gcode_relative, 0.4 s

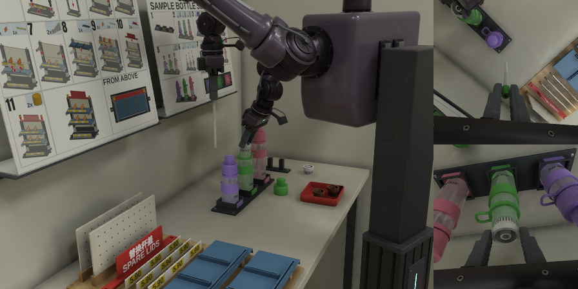R 459 20 196, 40 15 -90, -34 94 0, 40. L 401 201 392, 0 0 -100, -88 47 0, 11. Base. Camera -659 1030 632, 75 -59 -28, -63 -78 -3

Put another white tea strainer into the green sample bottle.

T1 G91 G1 X0.8 Y0.7 Z-11.4 A0.0 B0.0 C0.0 S35.1
T2 G91 G1 X0.0 Y0.0 Z0.0 A0.0 B0.0 C0.0 S8.4
